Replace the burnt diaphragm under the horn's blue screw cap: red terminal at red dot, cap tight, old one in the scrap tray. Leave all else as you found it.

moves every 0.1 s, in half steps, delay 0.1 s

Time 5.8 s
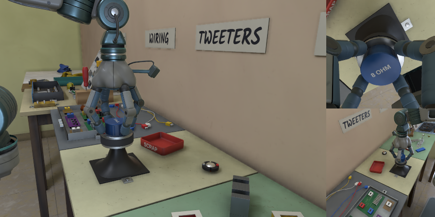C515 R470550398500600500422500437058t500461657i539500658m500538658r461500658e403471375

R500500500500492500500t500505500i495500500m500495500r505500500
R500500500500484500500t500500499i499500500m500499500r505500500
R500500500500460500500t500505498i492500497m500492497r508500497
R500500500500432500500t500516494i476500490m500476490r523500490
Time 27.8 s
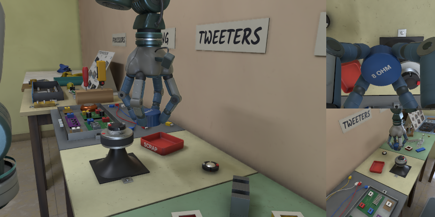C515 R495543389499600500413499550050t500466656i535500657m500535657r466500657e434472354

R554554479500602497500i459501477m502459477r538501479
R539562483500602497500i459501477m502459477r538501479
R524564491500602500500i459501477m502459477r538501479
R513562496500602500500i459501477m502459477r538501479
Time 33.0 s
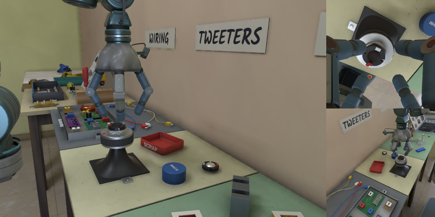C515 R471541398500600500497500400065t500458657i542500657m500542657r458500657e403471372

R493532501500544500500
R499530501500520500500
R500522500
R501516499
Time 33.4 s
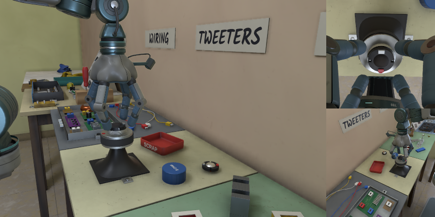C515 R470548398500600500470500405065t500458657i542500657m500542657r458500657e403471373

R500510500500500500500
hold
hold
hold
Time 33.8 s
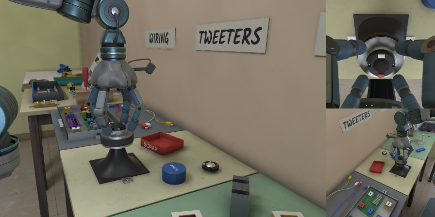C515 R470549398500600500470500405065t500458657i542500657m500542657r458500657e403471373

Rt500504500i495500500m500495500r504500500
hold
Rm500495500
Rt500504500i496500500m500495500r504500500
Ri496500500m500495500r504500500
Rt500504500i496500500m500495500
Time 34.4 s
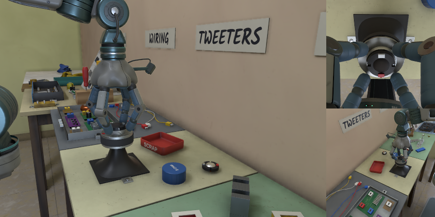C515 R470549398500600500470500405052t500464657i536500657m500535657r464500657e403471373

Rt500504500i496500500m500495500r504500500
Ri496500500m500495500r504500500
Rt500504500i496500500m500495500
Rt500504500i496500500m500498500r504500500
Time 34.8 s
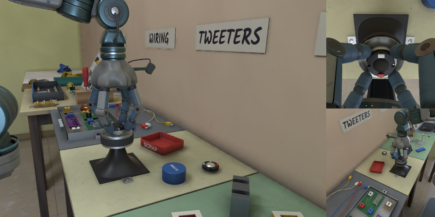C515 R470549398500600500470500405042t500469657i532500657m500530658r468500657e403471373

Rt500504501i501500500m500501500r504500501
Rt500499501
Rt500498500r504500500
Rt500503499i495500499m500495499r503500499
Rt500508497i489500496m500489496r508500496
Rt500511496i483500494m500483494r513500494
Rt500510496i483500493m500483493r515500493
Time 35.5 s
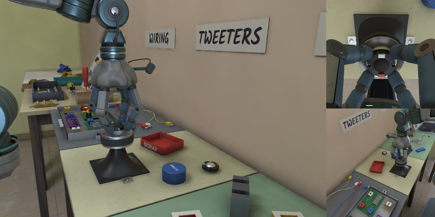C515 R470549398500600500470500405039t500471657i531500657m500529657r472500657e403471373

Ri484500494r514500494
hold
hold
R500492500r513500495
R500482500
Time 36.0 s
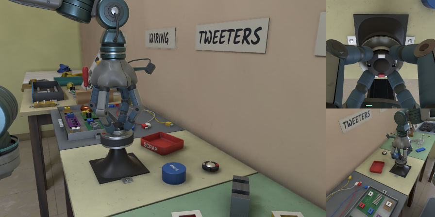C515 R470549398500600500470500405038t500472657i530500657m500529657r473500656e403471373

R503472503
R508466509500498500500
R522474523500488500500
R537488542500476500500
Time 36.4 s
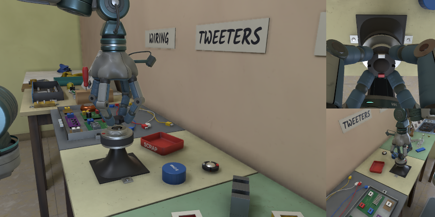C515 R471543400500600500471500404038t500472657i530500657m500529657r473500657e405471374

R550502555500454500500
R558512564500434500500
R562516568500422500500
R565520571501418499500
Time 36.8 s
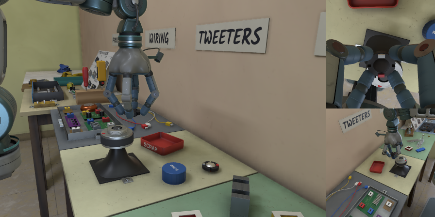C515 R482544412500600499510499400038t500472657i530500657m500529657r473500657e420472380

R562526571501418499500
R559534565501418499500
R550546555501418499500
R540554542501418499500
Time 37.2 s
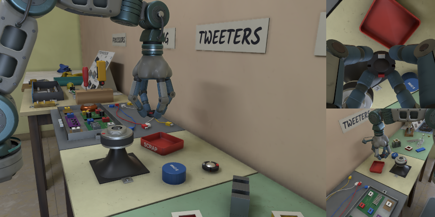C515 R494550427500600499565500424038t500472657i530500657m500529657r473500657e435479388

R526556528501416499500
R515554516501418499500
R506546506501430499500
R501536501500444500500
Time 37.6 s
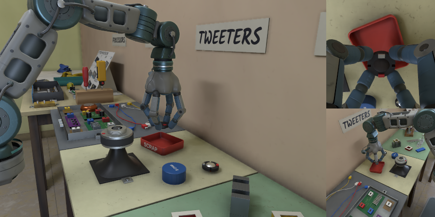C515 R499562432500600500597500475038t500472657i530500657m500529657r473500657e442483391

R500528500500464500500
R500520500500484500500
hold
hold
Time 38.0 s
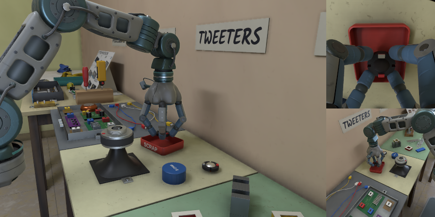C515 R499568432500600499600500497038t500472657i530500657m500529657r473500657e443483391

R500500497501500499500
hold
R500498500
hold
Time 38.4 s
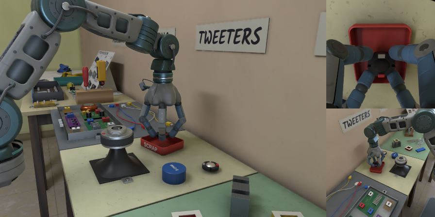C515 R499568432500600500600500497038t500472657i530500657m500529657r473500657e442483391

hold
R500510500
R500522497
R500526497
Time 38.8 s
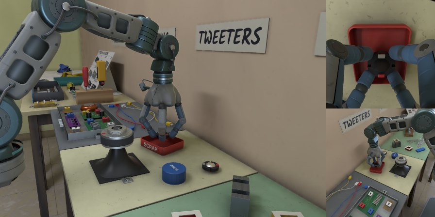C515 R499570432500600500600500497038t500472657i530500657m500529657r473500657e443483391

R500524497
R500520500
R500516500
R500508500
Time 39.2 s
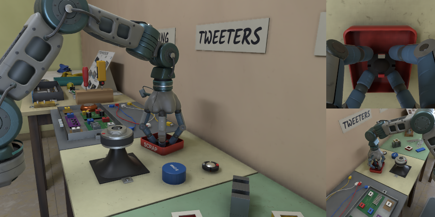C515 R499574432500600500600500497038t500472657i530500657m500529657r473500657e444484392

Ri484501494m499484493r512501495
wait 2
Rt500505498i492500497m499492497r506500498
R500500500500498500500t500501500i501500500m500501500r501500500
Rt500498500i502500500m500502500r498500500
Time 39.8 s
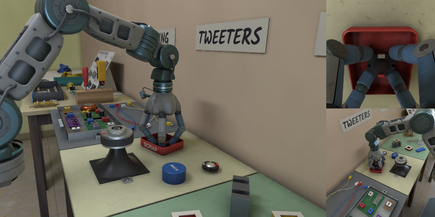C515 R499575432500600500600500498039t500471657i531500657m500530657r472500657e444484392

R500498500t500496500i504500500m500504500r496500500
R500486500t500496500
R501470499500498500500
R504450493t500498500m500502500r497500500
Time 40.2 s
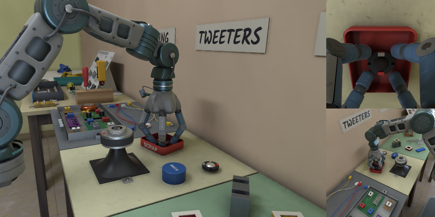C515 R499571432500600500600500499047t500467657i534500657m500533657r469500657e443484391

R515440481499496501500m500502500r497500500
R538454456500488500500t500499500
R561476434500480500500
R571492421500472500500r499500500
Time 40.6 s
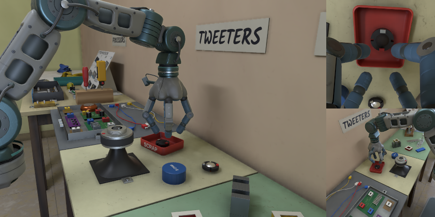C515 R507562423501600500600499507050t500466657i535500657m500535657r466500657e446483386

R571498421499466501500t500499500
R568500424500464500500
R563502429500466500500
R555502439500466500500
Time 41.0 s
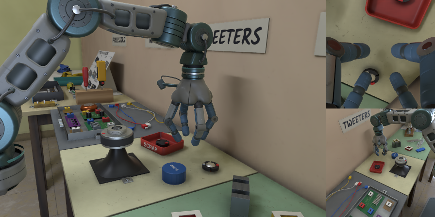C515 R522562407500600500595500532051t500465657i535500657m500535657r465500657e456487378

R547508450500466500500
R533518463499466499500
R522526474499468499500
R512524489500476500500
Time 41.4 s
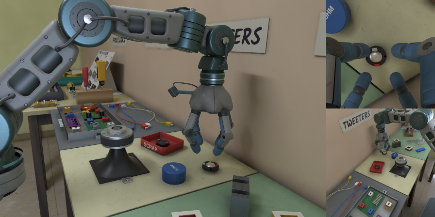C515 R530565398500600500583500555051t500465657i535500657m500535657r465500657e462491374

R504520496500486500500
R500510500
hold
hold
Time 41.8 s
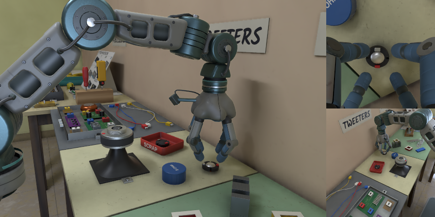C515 R530568398500600500580500560051t500465657i535500657m500535657r465500657e463492373

R503510494t500498500i502500500m500502500r497500500
R503520489
R503528489500502500500
R502530496
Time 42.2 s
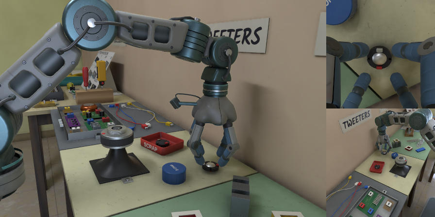C515 R531572396500600500580500560054t500463657i536500657m500537657r463500657e464492373

R500526500500502500500
R500518500
hold
hold
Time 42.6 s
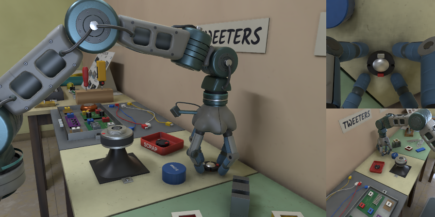C515 R531576396500600500581500559055t500463657i537500657m500537657r463500657e465493373

hold
R500500500t500504500i496500500m500495500r504500500
hold
Ri496500500m500495500
Rt500504500i496500500m500495500r504500500
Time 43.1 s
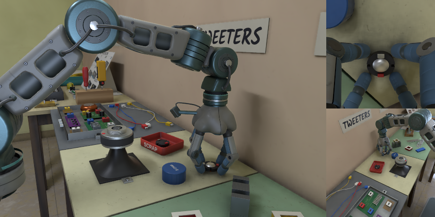C515 R531576396500600500581500559047t500467657i533500657m500533657r466500657e465493373

Ri496500500m500495500r504500500
Rt500504500i496500500m500495500
Rt500504500i496500500m500495500r504500500
Rt500499500i501500500m500500499r504500500
Ri501500500m500500499r501500500
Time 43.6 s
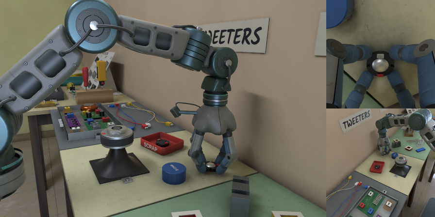C515 R531576396500600500581500559042t500469657i531500658m500530658r470500657e465493373

Rt500504498i494500497m500492497r504500498
Rt500509497i487500495m500486495r510500496
Rt500511496i483500493m500482493r515500493
Ri484500494r514500494
hold
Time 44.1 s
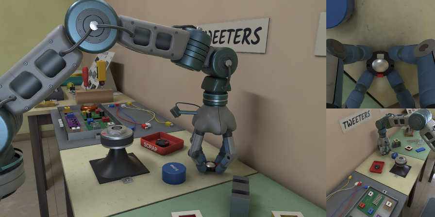C515 R531576396500600500581500559038t500470657i529500657m500528657r471500656e465493373

hold
R500486500i485500495
R500470500
R500448500500506500500
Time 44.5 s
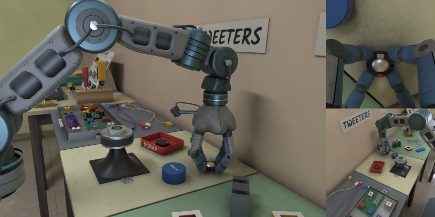C515 R531574396500600500581500559038t500470657i529500657m500528657r471500656e464493373

R497432500500516500500
R489416500500538500500
R473408501500562500500
R449416502500580500500
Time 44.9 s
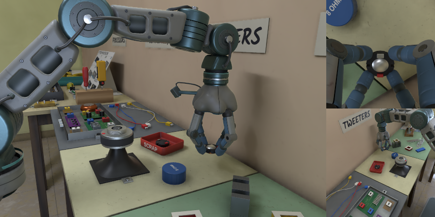C515 R529558396500600500591500541038t500470657i529500657m500528657r471500656e460488373

R425432502501590501500
R408452505501594501500
R399468505500594503500
R397480504499594501500
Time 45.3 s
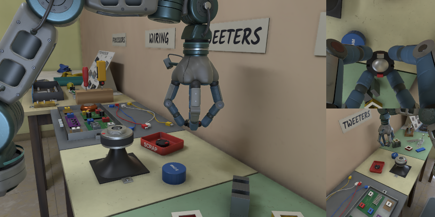C515 R513545397501600501597500476038t500470657i529500657m500528657r471500656e441477372

R395488503499596501500
R398492503501596501500
R404492503501594501500
R412494503500594503500
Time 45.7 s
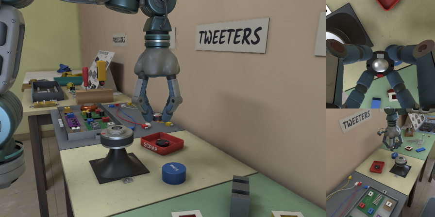C515 R491542397501600501558500419038t500470657i529500657m500528657r471500656e420471372

R422496505500594503500
R433500503500590503500
R443504501499582501500
R460514502499560501500
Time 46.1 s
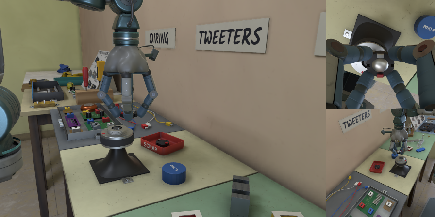C515 R475541398500600500494500400038t500470657i529500657m500528657r471500656e405471373

R476524501500536500500
R489524500500516500500
R497518500
R500510500
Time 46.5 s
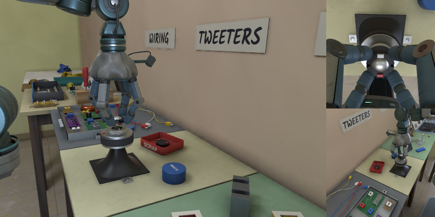C515 R470546398501600500470500405038t500470657i529500657m500528657r471500656e402471373

hold
hold
Ri485500494m499484494r513500496
Rm499484494
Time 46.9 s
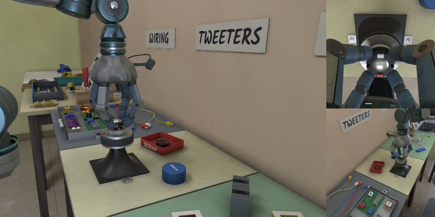C515 R470547398500600500471500404038t500470657i529500657m500528657r471500656e402471373

R500502500m499484493
R500504500m499484493r513500495
R500508500m499483493
R500510500m499484493
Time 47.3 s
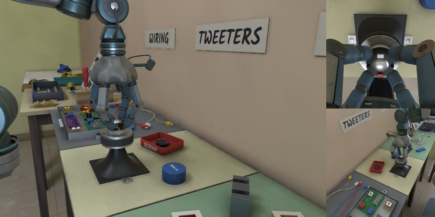C515 R470548398500600500471500404038t500470657i529500657m500528657r471500657e402471373

R500512500m499484493
R500510500m498484493
R500506500m498483493
Rm498484493
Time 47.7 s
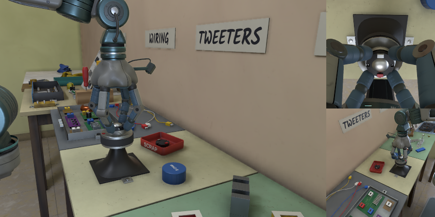C515 R470549398500600500471500404038t500470657i529500657m500528657r471500657e403471374

Rm498484493
R500500500m498484493
Rm498484493
Ri484500493m498484493
Rm498484493
Rm498484493
Rm498484493
Rt500505499i491500497m499491497r507500498
Rt500501500i499500500m500499500r501500500
R500500500500498500500t500498500i502500500m500502500r498500500
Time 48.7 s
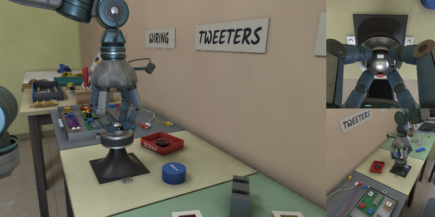C515 R470549398500600500471500404039t500470657i529500657m500528657r471500657e403471374

Rt500496500i504500500m500504500r496500500
R500498500500498500500t500491500i510500500m500512500r490500500
R500490500t500485500i516500500m500519499r484500500
R500480500t500489500i513500500m500514500r487500500
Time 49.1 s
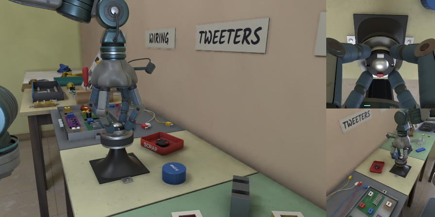C515 R470549398500600500472500404052t500463657i535500658m500535658r465500658e402471374

R500470500i508500500
R509464497i502500500
R523464492
R540472484501488501500
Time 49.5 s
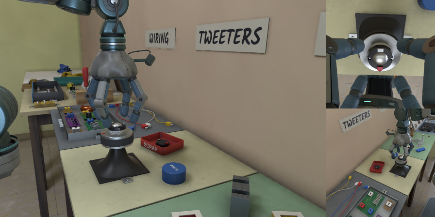C515 R471542398501600500472500404072t500455657i545500658m500546658r454500658e403471373

R559488477501466501500
R573502472500442500500
R580510471499418499500
R579514469499400499500
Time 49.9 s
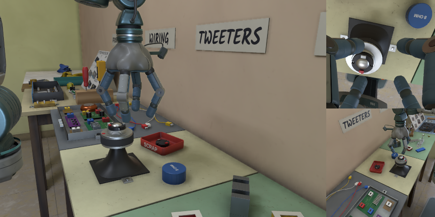C515 R484540393500600500504500400072t500455657i545500658m500546658r454500657e417471371

R579520469500392500500
R573530472500392500500
R561540475500392500500
R546548481501392499500
